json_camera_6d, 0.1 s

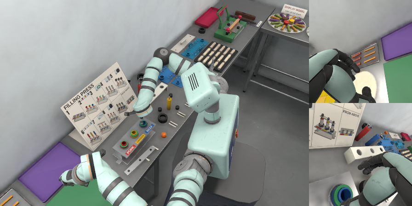R -61 75 1337, -2 70 71, 9 -71 70, 67, tips 13 0 105, 20 80 106, 5 81 105. L -275 285 882, 0 67 75, 99 8 -7, 21, tips 14 -16 90, 14 -62 92, 5 -37 63. Base. Camera 1181, 0 -67 -75
{"right": {"position": [-0.061, 0.075, 1.337], "rotation": [-0.995, -0.081, 0.050, 0.093, -0.709, 0.699], "gripper": 0.067, "thumb": [0.013, 0.000, 0.105], "index": [0.020, 0.080, 0.106], "middle": [0.005, 0.081, 0.105]}, "left": {"position": [-0.275, 0.285, 0.882], "rotation": [0.104, -0.743, 0.662, 0.995, 0.077, -0.069], "gripper": 0.021, "thumb": [0.014, -0.016, 0.090], "index": [0.014, -0.062, 0.092], "middle": [0.005, -0.037, 0.063]}, "base": [0.000, 0.000, 0.000]}

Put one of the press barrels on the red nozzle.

{"right": {"position": [-0.061, 0.044, 1.365], "rotation": [-1.000, -0.001, -0.022, -0.015, -0.718, 0.696], "gripper": 0.049, "thumb": [0.013, 0.008, 0.105], "index": [0.020, 0.070, 0.106], "middle": [0.005, 0.069, 0.105]}, "left": {"position": [-0.275, 0.284, 0.882], "rotation": [0.104, -0.741, 0.663, 0.995, 0.077, -0.069], "gripper": 0.021, "thumb": [0.014, -0.016, 0.091], "index": [0.014, -0.062, 0.092], "middle": [0.005, -0.037, 0.063]}, "base": [0.000, 0.000, 0.000]}
